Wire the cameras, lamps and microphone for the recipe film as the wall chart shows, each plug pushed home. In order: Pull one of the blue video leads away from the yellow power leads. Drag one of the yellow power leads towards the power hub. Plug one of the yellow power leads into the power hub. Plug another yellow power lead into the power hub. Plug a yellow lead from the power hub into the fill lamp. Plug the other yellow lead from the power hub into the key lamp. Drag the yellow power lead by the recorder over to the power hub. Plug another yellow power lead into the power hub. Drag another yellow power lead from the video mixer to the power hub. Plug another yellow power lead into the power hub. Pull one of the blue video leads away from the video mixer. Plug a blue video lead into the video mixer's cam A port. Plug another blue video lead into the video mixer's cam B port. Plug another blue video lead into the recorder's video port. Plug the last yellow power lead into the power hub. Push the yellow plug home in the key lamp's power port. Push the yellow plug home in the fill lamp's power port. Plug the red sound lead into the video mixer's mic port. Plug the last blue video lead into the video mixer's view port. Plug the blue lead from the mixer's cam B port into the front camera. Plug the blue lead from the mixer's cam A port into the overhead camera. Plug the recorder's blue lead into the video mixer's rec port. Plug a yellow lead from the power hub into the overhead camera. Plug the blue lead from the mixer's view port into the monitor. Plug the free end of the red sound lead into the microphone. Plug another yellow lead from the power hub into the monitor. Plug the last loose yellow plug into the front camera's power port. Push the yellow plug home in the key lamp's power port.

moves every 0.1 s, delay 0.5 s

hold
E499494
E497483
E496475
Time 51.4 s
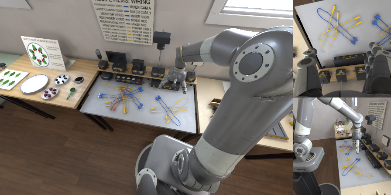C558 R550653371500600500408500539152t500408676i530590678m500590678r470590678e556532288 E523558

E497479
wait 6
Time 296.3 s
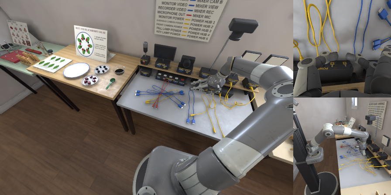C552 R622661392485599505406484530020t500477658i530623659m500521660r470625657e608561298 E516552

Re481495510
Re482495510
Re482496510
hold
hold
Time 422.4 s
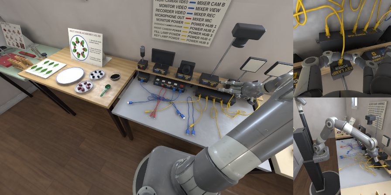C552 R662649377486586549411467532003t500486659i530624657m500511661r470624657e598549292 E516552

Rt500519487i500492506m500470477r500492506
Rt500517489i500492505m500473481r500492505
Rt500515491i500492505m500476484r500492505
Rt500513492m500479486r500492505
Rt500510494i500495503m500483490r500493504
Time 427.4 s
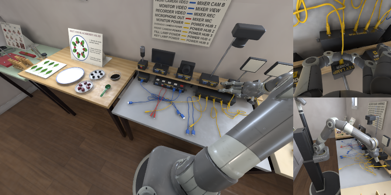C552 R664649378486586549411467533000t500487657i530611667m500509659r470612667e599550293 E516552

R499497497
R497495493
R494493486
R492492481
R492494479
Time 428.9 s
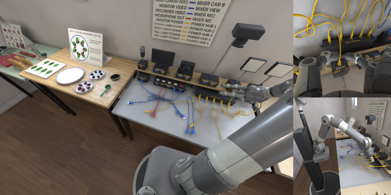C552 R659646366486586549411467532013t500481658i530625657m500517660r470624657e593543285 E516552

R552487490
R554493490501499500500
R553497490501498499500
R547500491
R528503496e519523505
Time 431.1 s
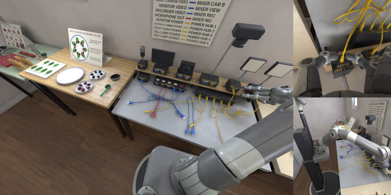C552 R697648364485586549410468530018t500478658i530625657m500520660r470624657e619568291 E516552

Rt500503500m500495500
Rt500503500m500495500
Rt500504500m500495500
Rt500502498m500494497r500499501
Rt500511493i500497503m500481488r500495504
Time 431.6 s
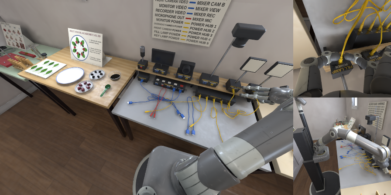C552 R696648365485586549410468530009t500483658i530625657m500515660r470624657e618567291 E516552

Rt500519487i500493506m500470477r500493506
Rt500521486i500491508m500468475r500493506
Ri500492507r500492506
Ri500492506r500492506
Ri500492506m500469476r500492506
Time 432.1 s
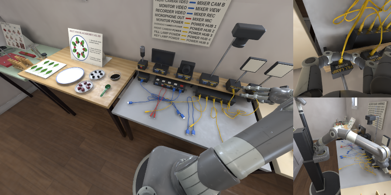C552 R696648365485586549410468530002t500485658i530625657m500511661r470624657e618567291 E516552

Rr500492505
Ri500495504r500492505
Ri500497502r500493504
Rr500493504
hold
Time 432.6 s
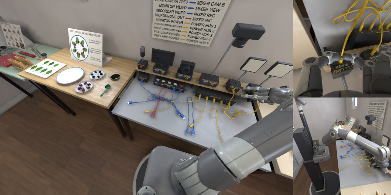C552 R696648365485586549410468530000t500487657i530613667m500509659r470613666e618568291 E516552

R500499502r500495503
R500500504
R500500506
R500500508
R500500509
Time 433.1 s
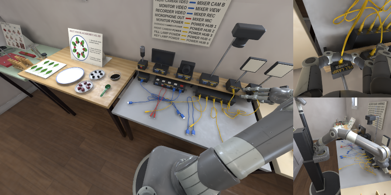C552 R696648365485586549410468530000t500487657i530607671m500509659r470602673e618568291 E516552

R500500511
R499500512
R499500514
R499500515
R498500516
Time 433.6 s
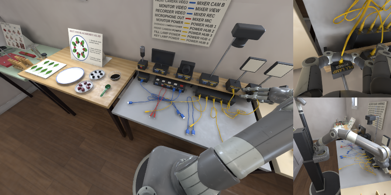C552 R696649366486586549410468530000t500487656i530607671m500509659r470599675e619568292 E516552

hold
hold
R497499515500500501500
hold
hold
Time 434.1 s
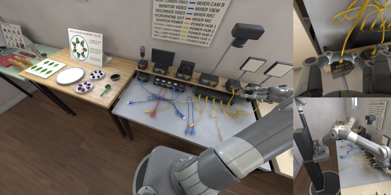C552 R697649367485586549410468529000t500487656i530607671m500509659r470599675e619569293 E516552

R498499512
R498499510
R499499506
R499499502
R499499500
R499500500
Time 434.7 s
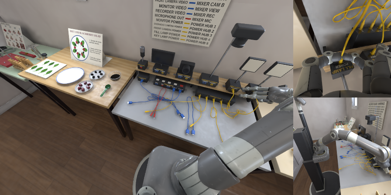C552 R697649367485586549410467529000t500487656i530607671m500509659r470598675e620570293 E516552

R500500499
hold
R500499499
hold
hold
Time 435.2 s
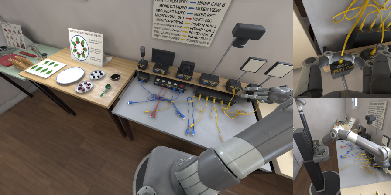C552 R696649366485586549410467529000t500487656i530607671m500509659r470598675e619569291 E516552

hold
R500500502
R500499505
R499499508
R499499511
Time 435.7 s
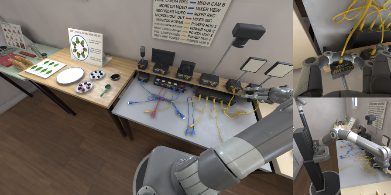C552 R696649366485586549410467529000t500487657i530607671m500509659r470598675e619569291 E516552

R498499511
R498499511
R499499508
R499499505
R499499503
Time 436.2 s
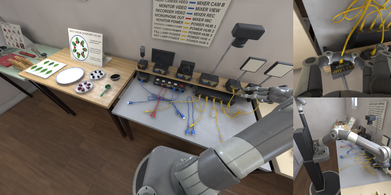C552 R697649367485586549410467530000t500487656i530607671m500509659r470598675e620570292 E516552

R500499501m500469477r500502499
R500499501t500514491i500504497m500477484r500503498
Rt500502498i500512491m500494495r500518488
Rt500494501m500507501r500519488
R500500502t500493501i500510492m500509501
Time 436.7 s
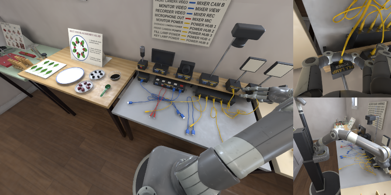C552 R696649367485586549410467529000t500487656i530607671m500509659r470598675e620570292 E516552

Rt500493501i500509492m500509501r500513489
Rm500505501r500508493
Rt500499500m500501500
hold
R499497497
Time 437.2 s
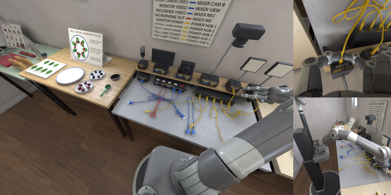C552 R697649366485586549410467529002t500485657i530616664m500511659r470611667e620569291 E516552

R497494493
R494491486
R492490481e493481483
R491493478e495481478
R492497479e496485479
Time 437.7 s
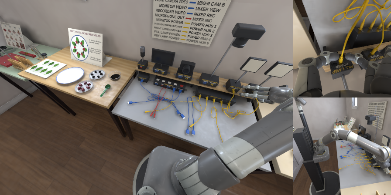C552 R697649366485586549410467529016t500479657i530625657m500518660r470624657e620570291 E516552

R494499485e497490484
R496499491e499495490
hold
R500500499
hold
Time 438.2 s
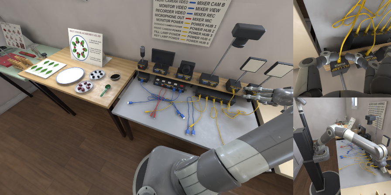C552 R693645358485586549410468529015t500480657i530625657m500518660r470625657e617562284 E516552

hold
R499494500
R497486500500501499500t500503499i500498502m500496498r500498502
R493479500499504499500t500501500i500500501m500499500r500500501
R487477500498506500500t500503499i500498502m500496498r500498502
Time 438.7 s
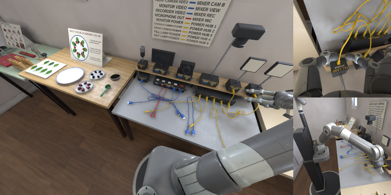C552 R691645354485586549410467529015t500480657i530625657m500518660r470625657e616559279 E516552

R478483500496510500500t500505498i500493506m500493497r500495504
R469492500493514499500t500500501i500499500m500500501r500501499
R458496502488518499500i500504496
R451498502485522500500i500505496r500505496
R447499502485524501500i500503497r500505496
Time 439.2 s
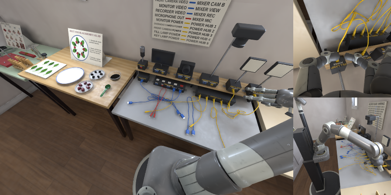C552 R690639354487586549411468532011t500481657i530624657m500516659r470624657e613555279 E516552

R446499501485525502500i500505496m500501500r500502498
R445499501486525504500
R442500502487527505500r500501499
R439500501488529505500r500503497
R436500501490530506500
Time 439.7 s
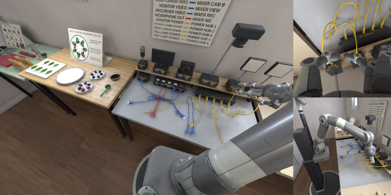C552 R671635354501593536425476562010t500482658i530620661m500515660r470622659e590539281 E516552

R432500501491532507500
R431500501494532506500
R432500501497532504500
R433500500498531502500
R434500500499531502500
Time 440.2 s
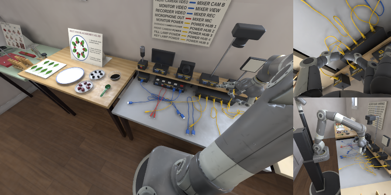C552 R640635354506599511468491594011t500482658i530624657m500516660r470622659e569532281 E516552

R436500500499530502500
R437500499500530501500
R438500500500529500500
R439500500500528500500
R440500500500528500500
